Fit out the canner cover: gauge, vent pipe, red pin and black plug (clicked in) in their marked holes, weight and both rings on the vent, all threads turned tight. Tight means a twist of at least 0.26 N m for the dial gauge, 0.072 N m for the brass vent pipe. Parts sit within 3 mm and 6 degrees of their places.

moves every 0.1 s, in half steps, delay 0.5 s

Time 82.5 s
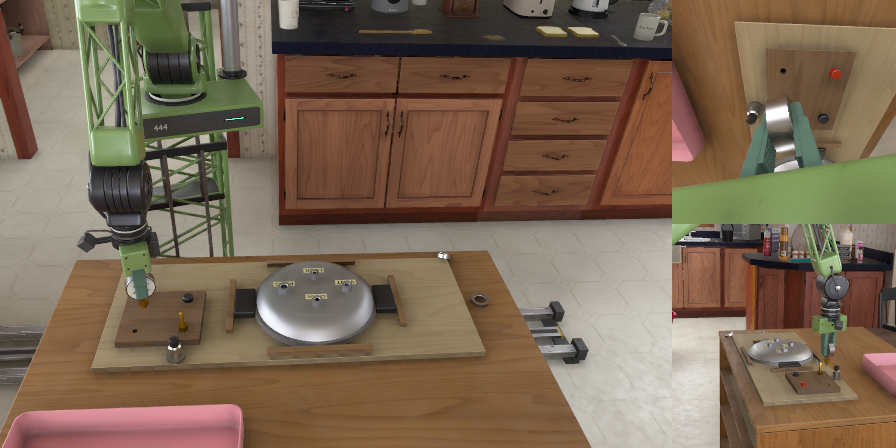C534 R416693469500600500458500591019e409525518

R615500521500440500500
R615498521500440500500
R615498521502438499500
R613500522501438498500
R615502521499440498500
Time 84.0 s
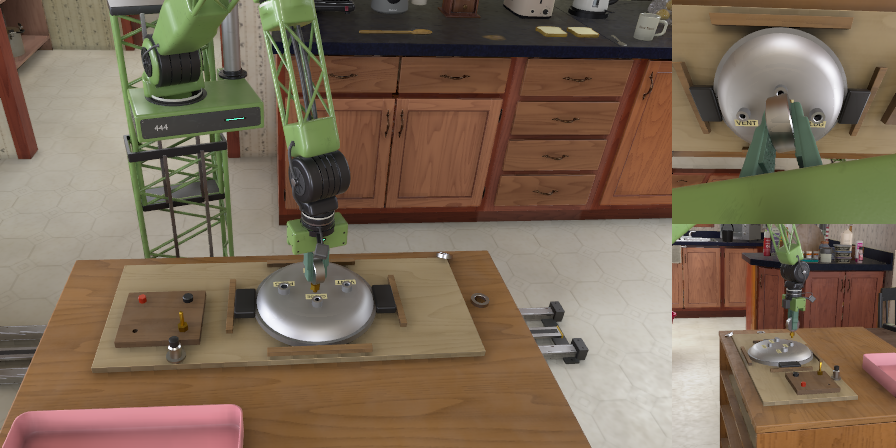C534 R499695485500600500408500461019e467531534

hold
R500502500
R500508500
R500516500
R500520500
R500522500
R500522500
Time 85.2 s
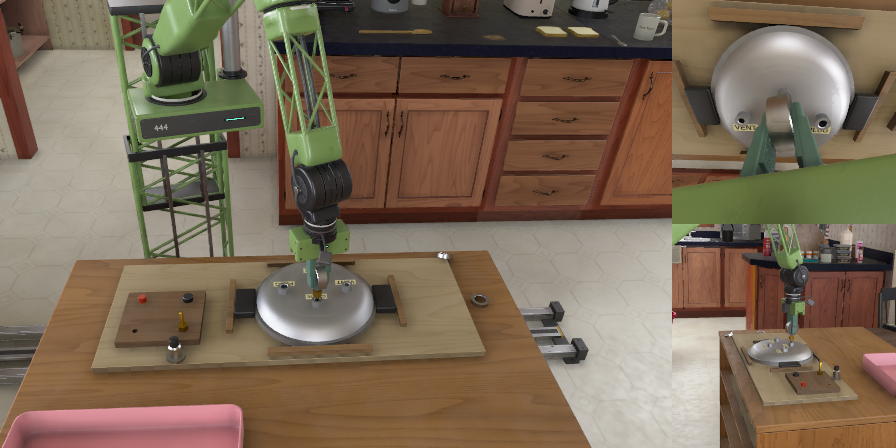C534 R499699485500600500408500461019e469535533

R500504500500536500500
R500502500500558500500
R500502500500574500500
R500502500500584500500
R500502500500586500500
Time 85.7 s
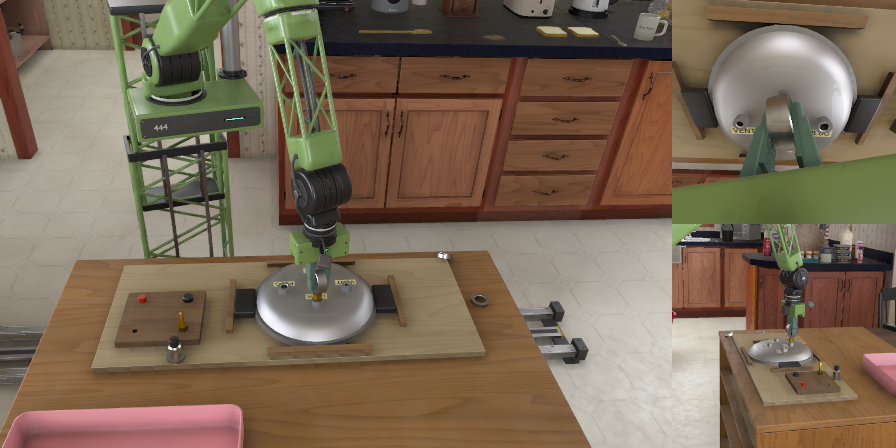C534 R499700485500600500408500462019e469536532

R500502500499586498500
R500502500499586498500
R500502500500586500500
R500502500500586500500
R500502500499584498500
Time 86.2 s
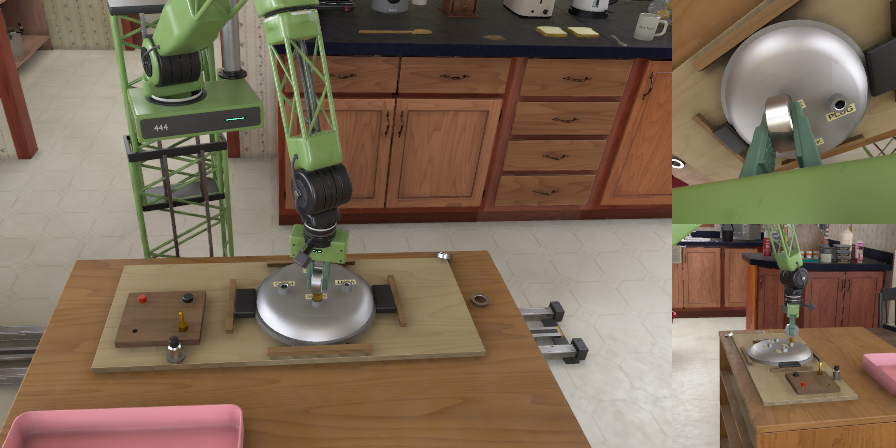C534 R499701485500600500402500522019e469536532

R500502500500584500500
R500502500500586500500
R500502500499586498500
R500502500500584500500
R500502500500584500500
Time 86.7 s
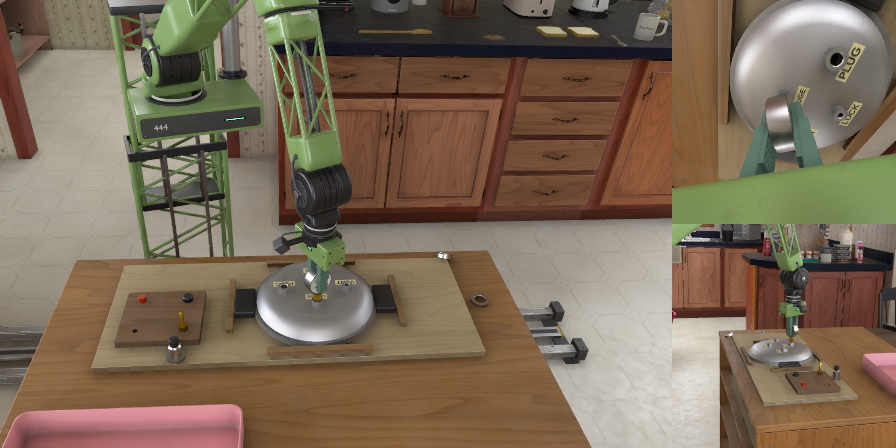C534 R499701485500600500447500585019e469536532

R500502500500586500500
R500502500500586500500
R500502500500584500500
R500502500500584500500
R500502500500586500500
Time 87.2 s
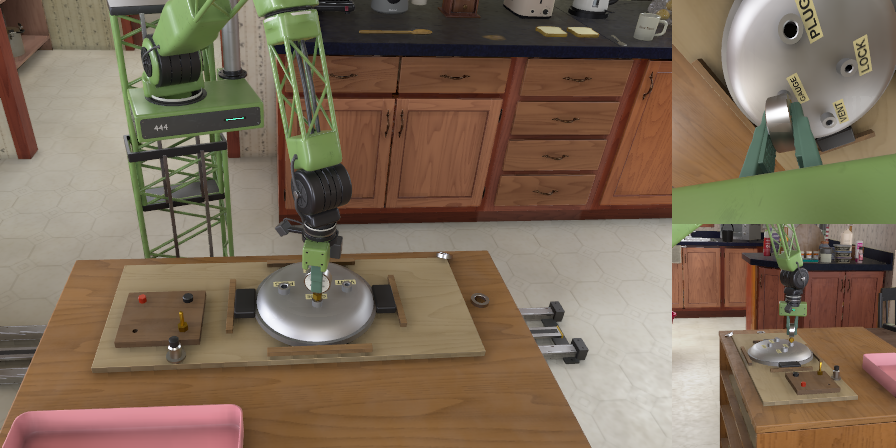C534 R499701485500600500529500596019e469536532

R500502500500586500500
R500502500500584500500
R500502500500584500500
R500502500500586500500
R500500500500586500500
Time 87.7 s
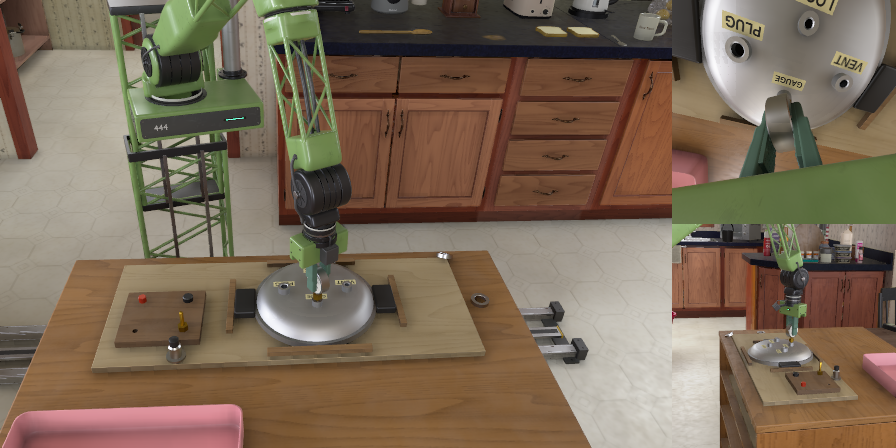C534 R499701485500600500588500547019e469536532

R500500500500584500500
R500500500500584500500
R500500500500584500500
R500500500500586500500
R500500500500586500500
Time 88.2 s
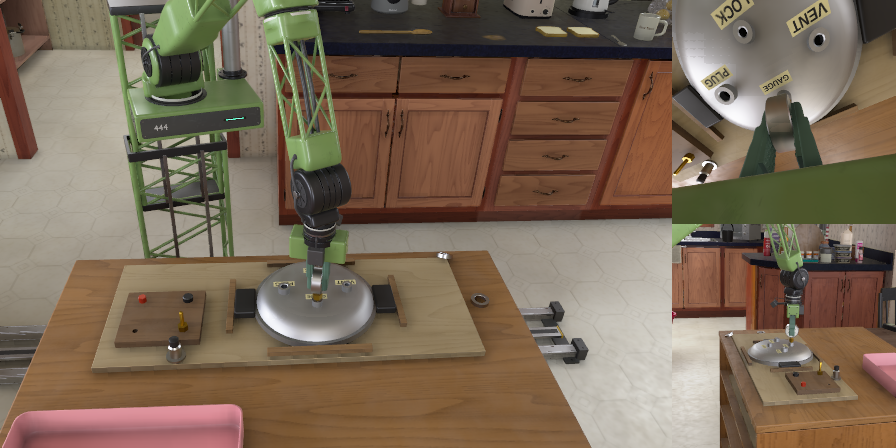C534 R499701485500600500598500478019e469536532

R500500500500584500500
R500500500500584500500
R500500500500586500500
R500500500500586500500
R500500500502584499500
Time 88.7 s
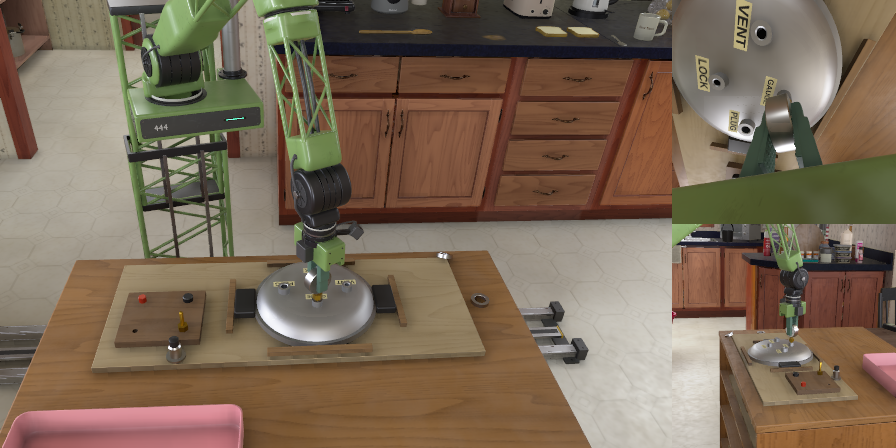C534 R499701485500600500554500416019e469536532

R500500500502584499500
R500500500500582500500
R500500500502568499500
R500500500502548499500
R500500500502526499500
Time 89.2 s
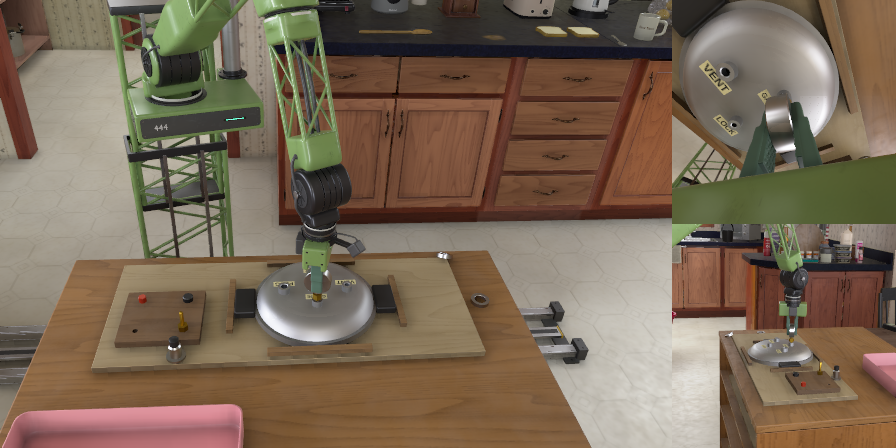C534 R499701485500600500471500404019e469536532

hold
hold
R500500500500498500540
R500500500500496500540
R500500500502484499540
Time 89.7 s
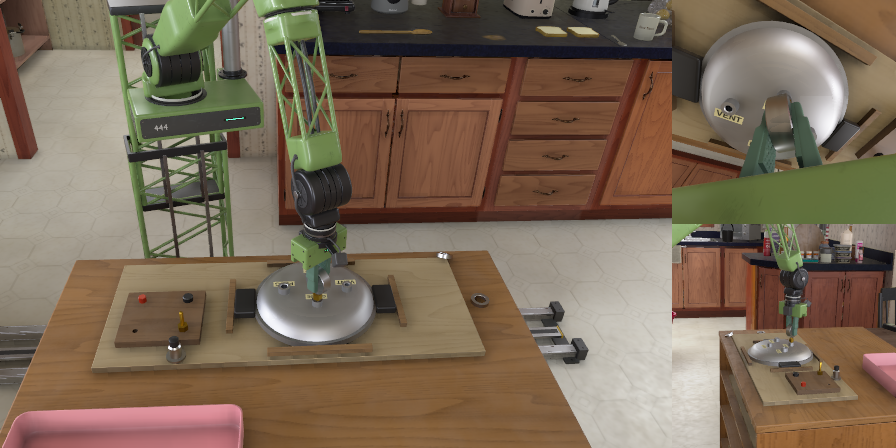C534 R499701485500600500427500432019e469536532

R500500500502466499539
R501500502500444500500
R501500502500426500500
R500500500500416500500
R499500498500414500500
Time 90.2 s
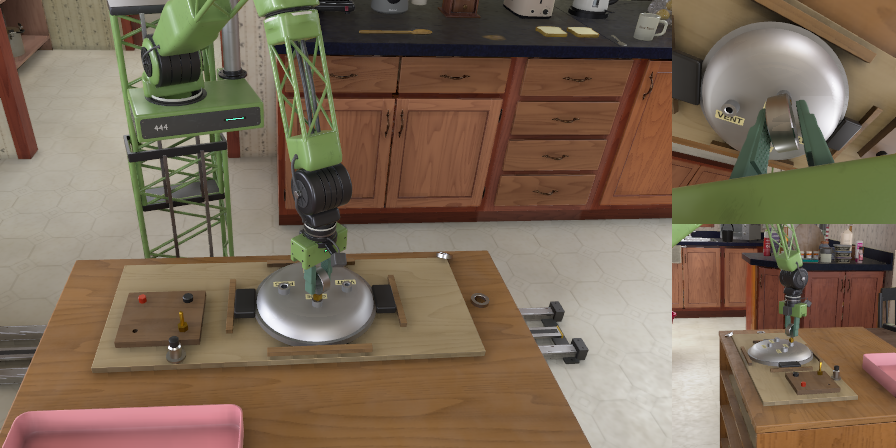C534 R499701485500600500428500431038e469536532

R500500500500416500500
R500500500500416500500
R500500500500416500500
R500500500500416500500
R500500500500416500500
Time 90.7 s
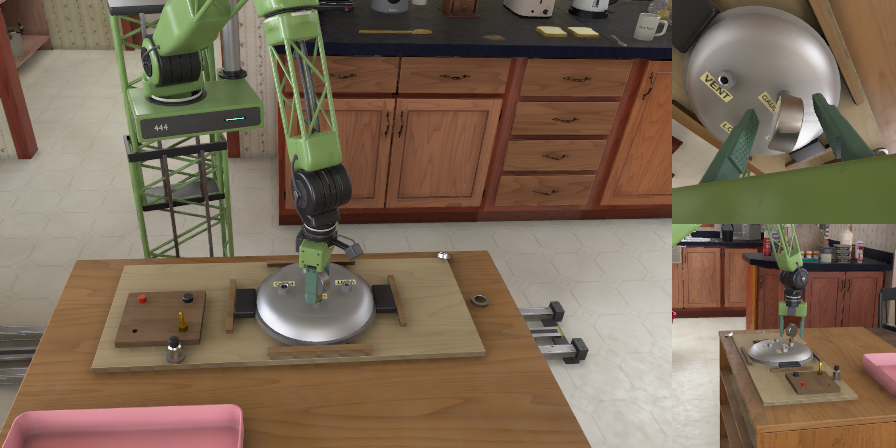C534 R499701485500600500488500401070e469536532

R500500500500416500500
R500500500500414500500
R500500500500414500500
R500500500500416500500
R500500500500416500500
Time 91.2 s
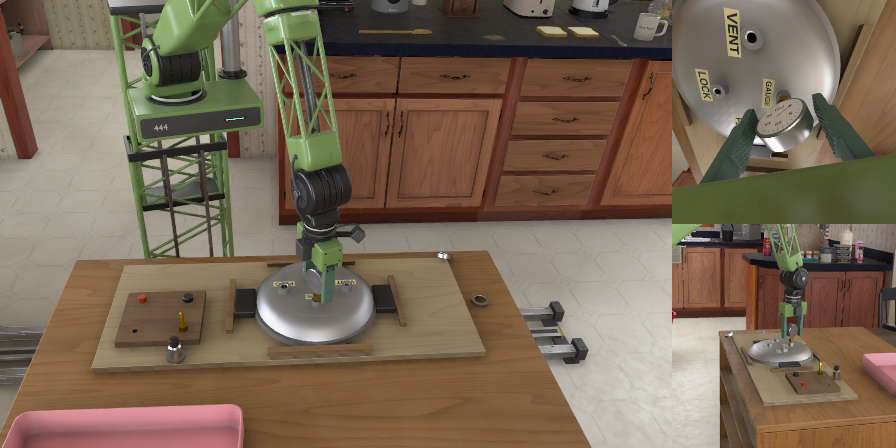C534 R499701485500600500555500416070e469536532

R500500500500416500500
R500500500500416500500
R500500500500416500500
R500500500500416500500
R500500500500416500500
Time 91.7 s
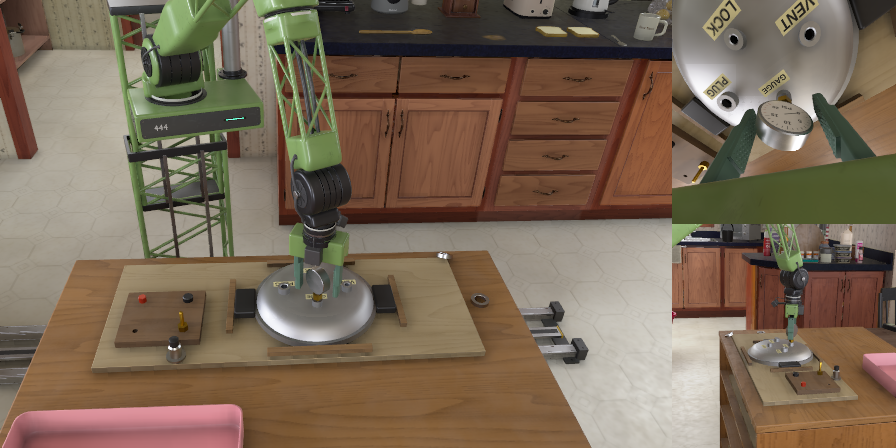C534 R499701485500600500599500487070e469536532

R500500500500414500500
R500500500500414500500
R500500500500416500500
R500500500500416500500
R500500500500416500500
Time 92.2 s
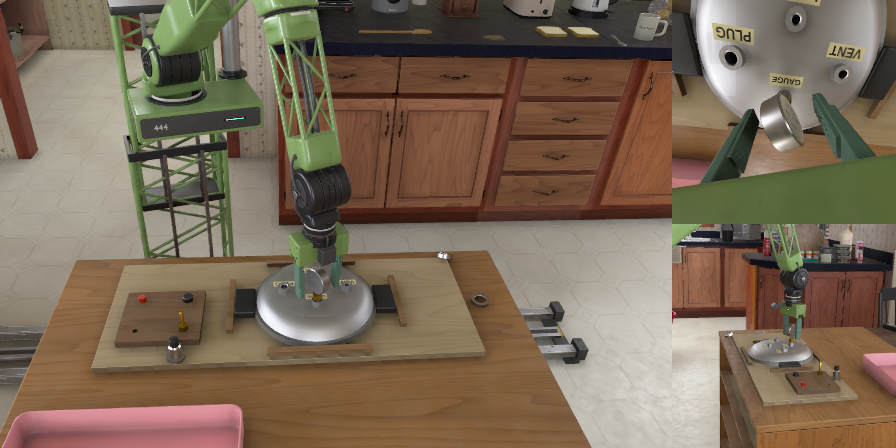C534 R499701485500600500580500560070e469536532

R500500500500416500500
R500500500500416500500
R500500500500414500500
R500500500500414500500
R500500500500416500500
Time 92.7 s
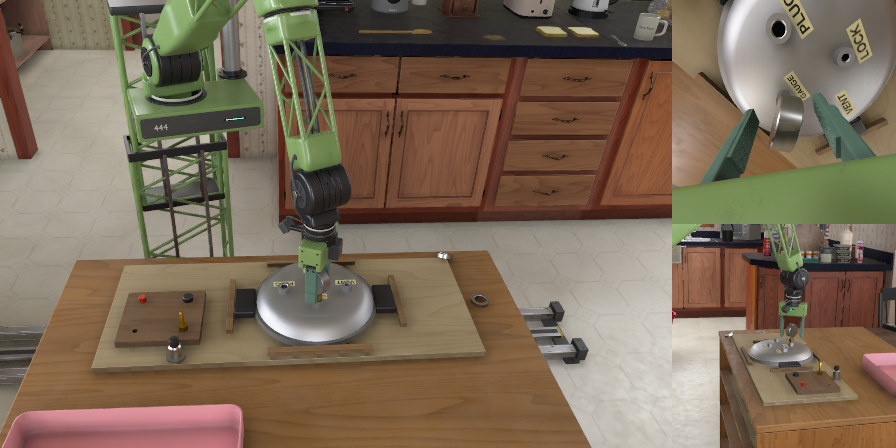C534 R499701485500600500522500598070e469536532

R500500500500416500500
R500500500500416500500
R500500500500416500500
R500500500499416498500
R500500500499416498500
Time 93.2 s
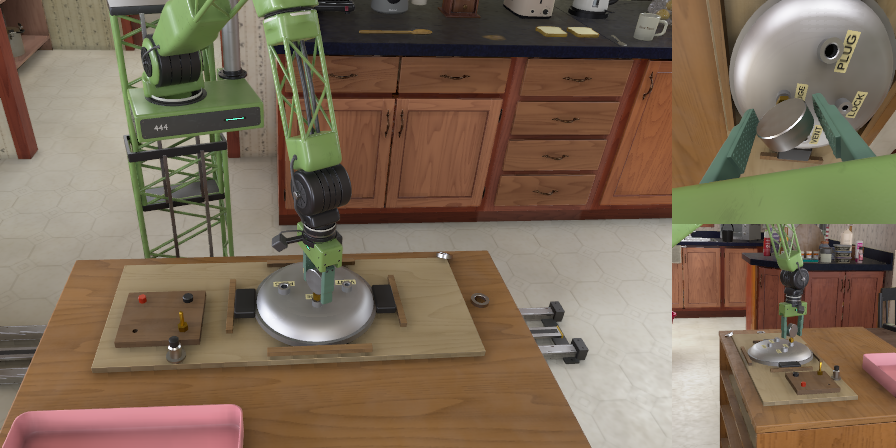C534 R499701485500600501446500584070e469536532

R500500500500418500460
R500500500498434501460
R500500500500452500460
R500500500500476500460
R500502500500496500460
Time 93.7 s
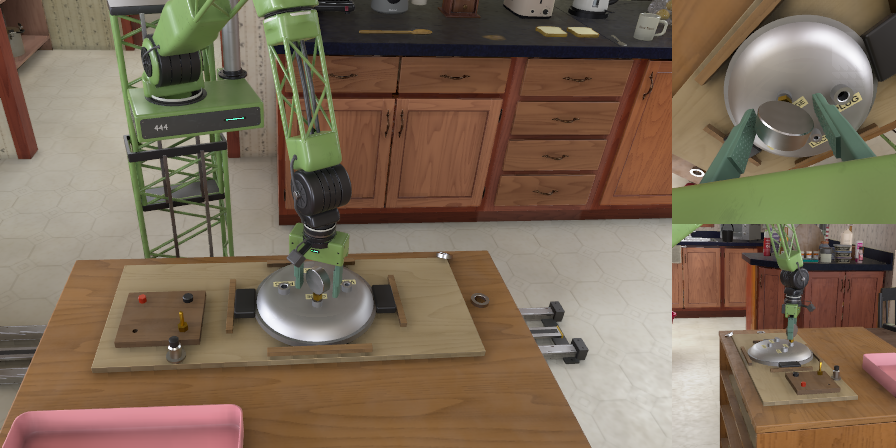C534 R499701485500600500401500515070e469536532

R501502502500516500469
R500502500500534500500
R500504500500556500500
R500504500500576500500
R500502500500584500500
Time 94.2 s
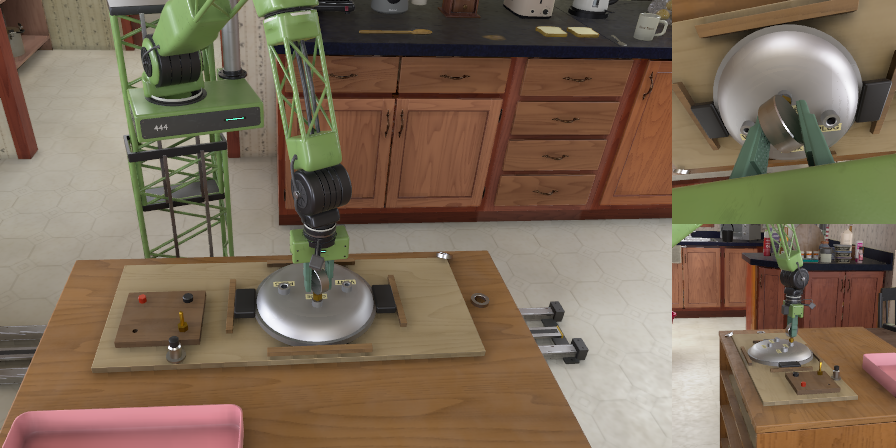C534 R499701485500600500402500478026e469536532

R500502500500586500500
R500502500500586500500
R500502500500586500500
R500502500500586500500
R500502500500584500500
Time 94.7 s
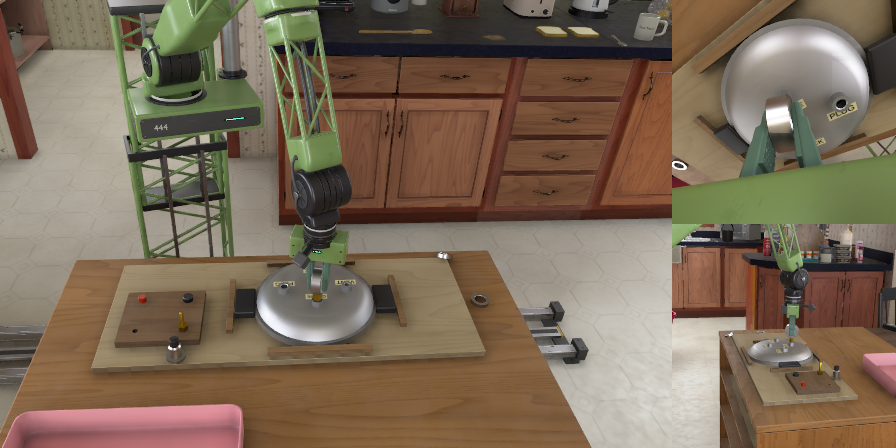C534 R499701485500600500403500524019e469536532

R500502500500584500500
R500502500500584500500
R500502500500584500500
R500502500500586500500
R500502500500586500500
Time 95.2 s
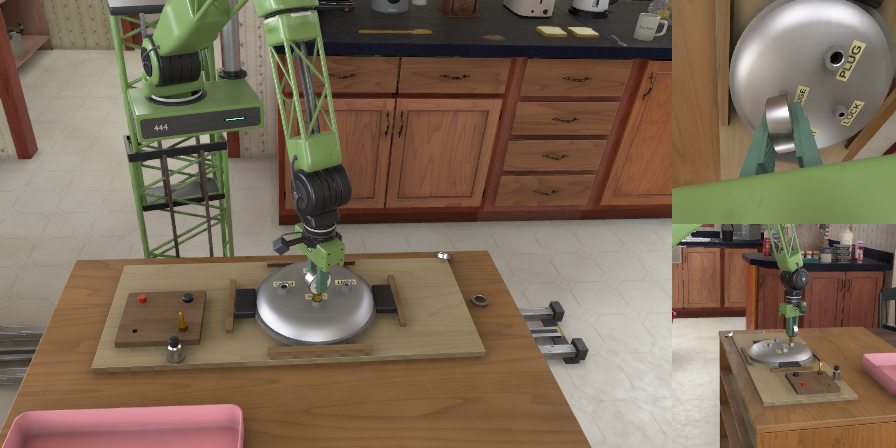C534 R499701485500600500449500586019e469536532

R500502500500584500500
R500502500500584500500
R500502500500584500500
R500502500500584500500
R500502500500586500500
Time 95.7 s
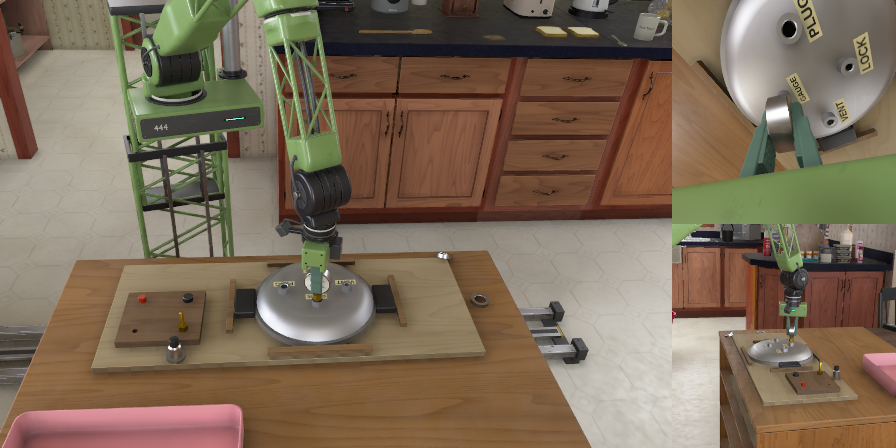C534 R499701485500600500524500597019e469536532

R500502500500586500500
R500502500500584500500
R500502500500584500500
R500502500500584500500
R500502500500584500500
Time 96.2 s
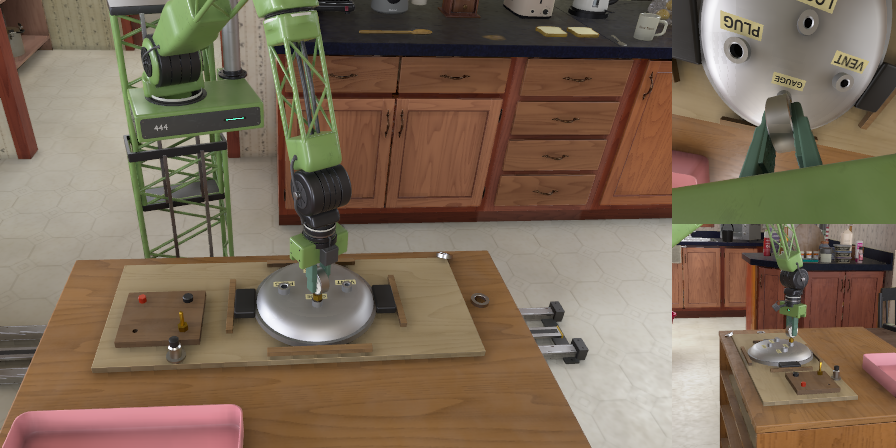C534 R499701485500600500585500553019e469536532

R500502500500586500500
R500502500500586500500
R500502500500584500500
R500502500500584500500
R500502500500584500500
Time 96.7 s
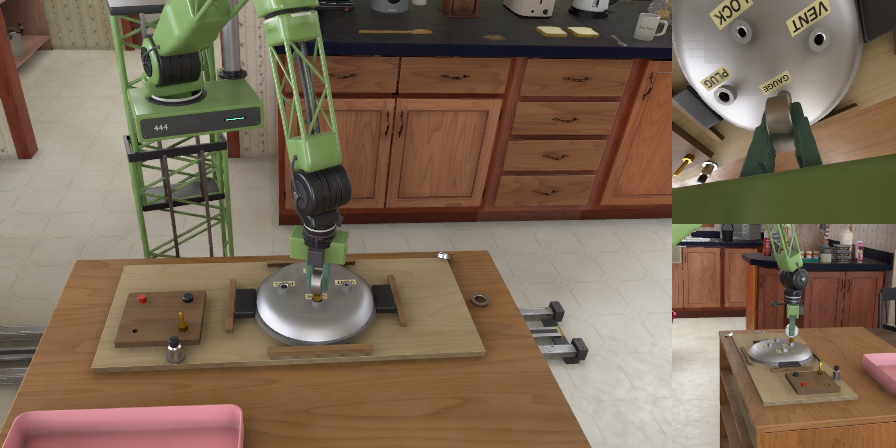C534 R499701485500600500595500470019e469536532

R500502500500584500500
R500500500500586500500
R500500500500586500500
R500500500500584500500
R500500500500584500500
